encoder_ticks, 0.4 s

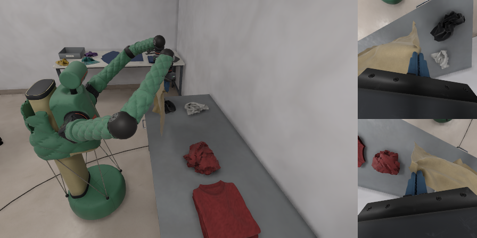R joints 129 42 -93 100 123 -106 26, 663 -174 1291, 0 1 -100, -58 81 1, 2. L joints 124 42 -86 100 -59 110 -151, 661 166 1293, 0 0 -100, 59 81 0, 2. Torso joints 527. Base. Camera 492 -1208 1814, 20 79 -58, 98 -21 5
3515,2529,986,3190,3446,843,2348,2,3456,2521,1069,3190,1372,3297,332,2,527,0,0,2048

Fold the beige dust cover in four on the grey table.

3573,2528,952,3165,3484,826,2273,3,3493,2507,1064,3163,1402,3317,289,1,528,0,0,2048
